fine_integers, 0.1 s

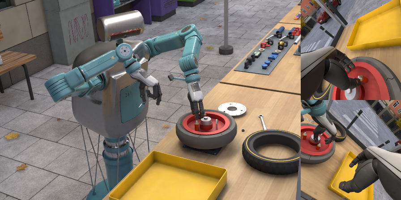R 448 -263 273, -1 0 -100, 100 0 -1, 32, tips 16 15 125, 15 79 126, 6 44 74. L 569 -111 164, 0 0 -100, -76 65 0, 31, tips 15 -24 125, 21 -70 126, 4 -70 125. Base. Camera 1333 -1503 1020, -52 73 -44, 83 55 -8
44783,-26307,27311,-22182,-22159,19,3193,1577,1458,12458,1509,7936,12569,614,4366,7400,56857,-11061,16354,13114,-28541,-29,3132,1470,-2388,12474,2099,-7028,12564,436,-7011,12535,0,0,0

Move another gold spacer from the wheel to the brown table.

44791,-26307,27300,-22183,-22159,20,3215,1602,1474,12461,1515,7932,12579,613,4324,7419,56857,-11061,15654,13125,-28531,-27,3178,1498,-2440,12480,2097,-7076,12563,438,-7017,12531,-2,4,0
